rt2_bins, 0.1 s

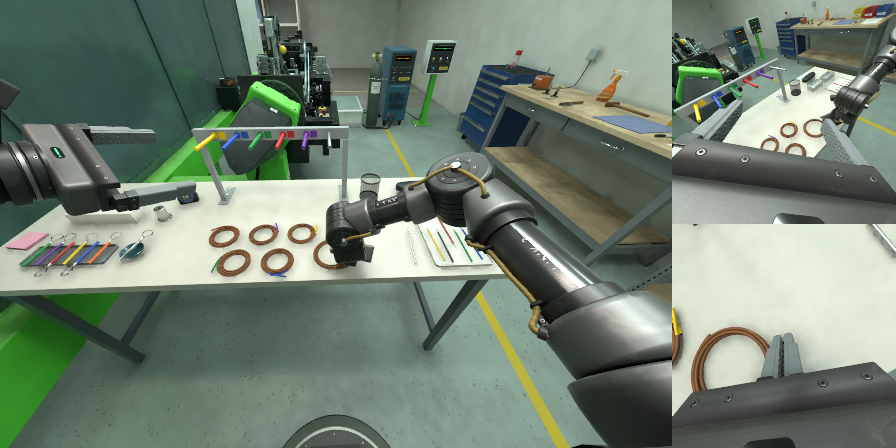R 612 -91 866, 58 -20 -79, -33 -95 0, 4. L 464 250 1276, 76 -57 -31, -65 -65 -39, 110. Camera 133 -3 1442, 73 -3 -68, -4 -100 0

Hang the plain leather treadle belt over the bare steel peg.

0 131 134 132 128 128 134 255 128 128 128 128 128 128 0
